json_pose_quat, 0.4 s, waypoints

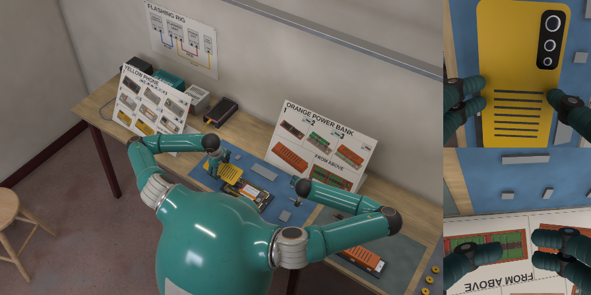R 459 -151 105, 62 11 -77, -1 99 14, 25, tips 0 -21 129, 12 20 131, -12 21 131. L 397 208 89, 27 -2 -96, 95 -16 27, 59, tips 0 38 143, 12 -38 144, -12 -38 144. Base. Camera -651 -401 1609, 57 33 -75, 47 -88 -3
{"right": {"position": [0.459, -0.151, 0.105], "rotation": [0.329, 0.020, 0.942, 0.068], "gripper": 0.025, "thumb": [0.000, -0.021, 0.129], "index": [0.012, 0.020, 0.131], "middle": [-0.012, 0.021, 0.131]}, "left": {"position": [0.397, 0.208, 0.089], "rotation": [0.097, 0.754, 0.642, 0.099], "gripper": 0.059, "thumb": [0.000, 0.038, 0.143], "index": [0.012, -0.038, 0.144], "middle": [-0.012, -0.038, 0.144]}, "base": [0.000, 0.000, 0.000]}

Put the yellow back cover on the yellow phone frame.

{"right": {"position": [0.459, -0.151, 0.104], "index": [0.012, 0.021, 0.131], "middle": [-0.012, 0.020, 0.131]}, "left": {"position": [0.362, 0.122, 0.078], "rotation": [0.036, 0.761, 0.647, 0.024], "gripper": 0.045, "thumb": [0.000, 0.027, 0.141], "index": [0.012, -0.030, 0.143], "middle": [-0.012, -0.030, 0.143]}}
